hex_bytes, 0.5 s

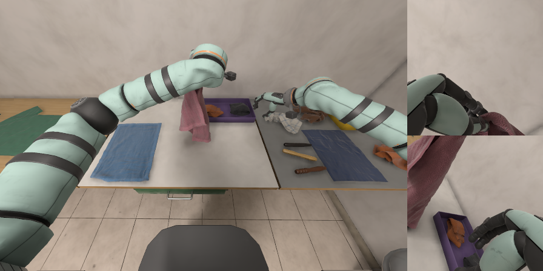R 233 354 446, -16 97 21, -57 -26 78, 37, tips 13 14 104, 18 64 105, 3 64 105. L -28 214 489, -16 81 56, 22 58 -78, 0, tips 11 -32 105, 18 -44 106, 3 -45 106. Base. Head 0 45. Camera 1438, 0 75 66, 100 0 0

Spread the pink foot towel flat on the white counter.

80080080080080080088E80080080080080080080080080073A7B2A1D8477FF7F4FFF800800800800800800800800800800800800800800
